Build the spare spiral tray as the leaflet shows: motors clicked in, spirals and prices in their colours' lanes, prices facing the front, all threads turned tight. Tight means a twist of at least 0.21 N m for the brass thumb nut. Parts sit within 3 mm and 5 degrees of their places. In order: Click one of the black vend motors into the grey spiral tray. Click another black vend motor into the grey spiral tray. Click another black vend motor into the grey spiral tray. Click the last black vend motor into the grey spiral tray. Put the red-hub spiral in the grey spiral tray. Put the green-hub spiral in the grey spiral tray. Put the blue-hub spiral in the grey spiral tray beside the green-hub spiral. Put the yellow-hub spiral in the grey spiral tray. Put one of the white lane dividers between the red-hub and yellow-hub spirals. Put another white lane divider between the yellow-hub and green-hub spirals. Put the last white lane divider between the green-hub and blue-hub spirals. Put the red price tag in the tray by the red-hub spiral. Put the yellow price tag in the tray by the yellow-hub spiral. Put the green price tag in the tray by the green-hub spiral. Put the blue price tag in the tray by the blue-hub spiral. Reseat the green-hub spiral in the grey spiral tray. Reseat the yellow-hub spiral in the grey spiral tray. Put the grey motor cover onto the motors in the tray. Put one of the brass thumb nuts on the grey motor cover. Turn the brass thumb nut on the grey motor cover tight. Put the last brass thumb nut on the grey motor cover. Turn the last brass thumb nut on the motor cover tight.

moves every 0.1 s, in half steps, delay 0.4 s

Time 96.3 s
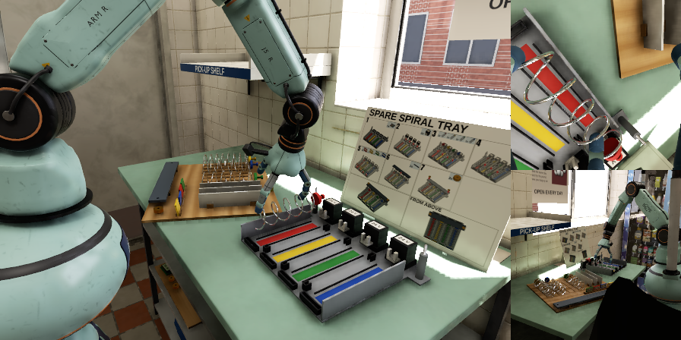C521 R512585434480591536554480582135t500423646i571541647m442534646e472458401

hold
R504504502501500503500
R505508503503500504500
R506510501504502506500
R506506501
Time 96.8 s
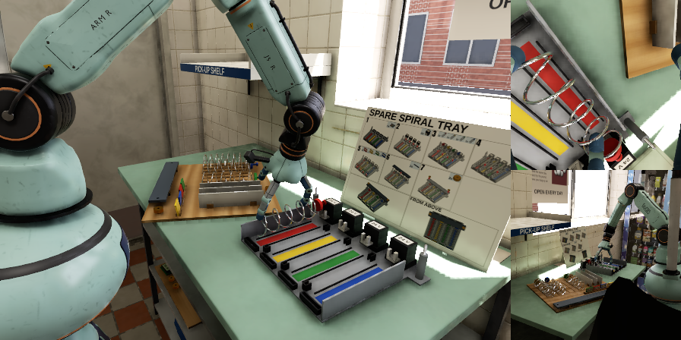C521 R512588434480592535554480582135t500423646i571541647m442534646e474461400

R504504500
R502500501502500501500
hold
hold
R500500500
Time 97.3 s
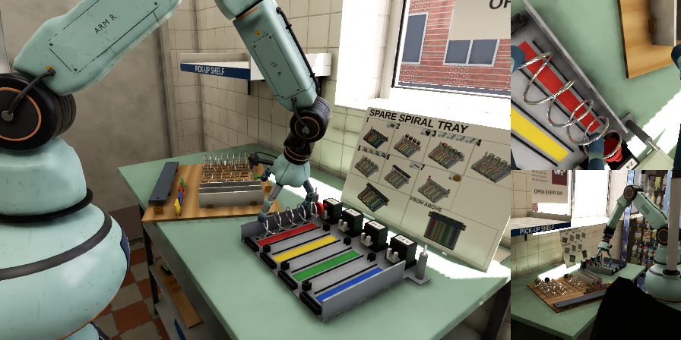C521 R513590434477590537555481581135t500423646i571541647m442534646e477464400

R502504501498500499500
R501510503496502498500
R501510503
R501510503498500499500
R502510501
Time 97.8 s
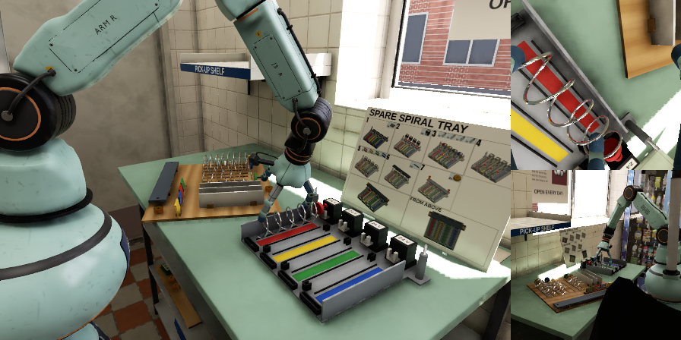C521 R514590434477590538555480581135t500423646i571541647m442534646e477464400

R502512501
R502512501
R502510501
R500506500
R500502500
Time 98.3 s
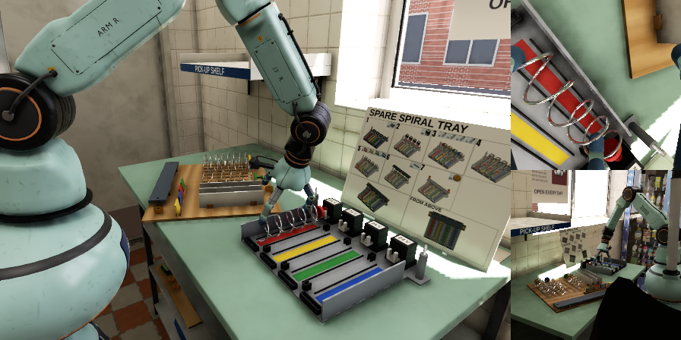C521 R514593435477591536556482581135t500423646i571541647m442534646e478466401

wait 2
Rt500500501m496502500
Rt500506503
Rt500508504
Rt500508504m497502500
Rm498501501
